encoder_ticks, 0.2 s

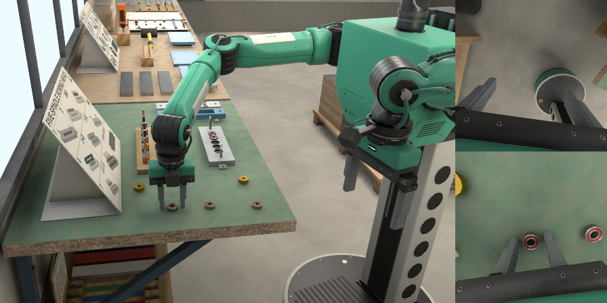R joints 89 9 -106 61 -83 75 -25, 713 -30 18, 0 0 -100, -97 24 0, 41. L joints -26 119 29 107 115 -83 29, 508 431 257, 0 0 -100, 0 -100 0, 110. Torso joints 620. Base. Camera 1015 911 675, -39 -80 -46, -91 42 4
3065,2155,837,2743,1109,2906,1760,41,1756,3404,2381,3269,3357,1107,2383,110,620,0,0,2048

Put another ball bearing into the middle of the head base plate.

3065,2154,837,2741,1110,2907,1758,3,1755,3404,2381,3269,3357,1107,2383,110,620,0,0,2048
